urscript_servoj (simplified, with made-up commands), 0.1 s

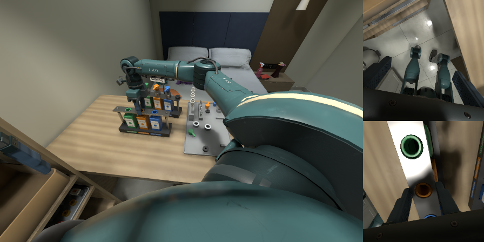R joints 84 37 -85 66 -89 90 -8, 566 -250 152, -7 8 -99, 60 -79 -11, 43. L joints 155 26 -132 120 -39 67 -119, 334 112 330, 0 0 -100, 0 -100 0, 110. Torso joints 414. Base. Head -45 45. Camera 87 -58 544, 50 -50 -71, -71 -71 0
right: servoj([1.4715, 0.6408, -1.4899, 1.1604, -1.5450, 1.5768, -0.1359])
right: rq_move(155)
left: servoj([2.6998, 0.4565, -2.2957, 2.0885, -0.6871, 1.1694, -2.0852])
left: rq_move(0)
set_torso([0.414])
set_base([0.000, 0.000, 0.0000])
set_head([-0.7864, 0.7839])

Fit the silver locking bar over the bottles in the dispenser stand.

right: servoj([1.4831, 0.6447, -1.5193, 1.2249, -1.6155, 1.5522, -0.0733])
right: rq_move(179)
left: servoj([2.6998, 0.4559, -2.2952, 2.0872, -0.6866, 1.1701, -2.0854])
set_base([0.000, 0.000, 0.0001])
set_head([-0.7841, 0.7840])
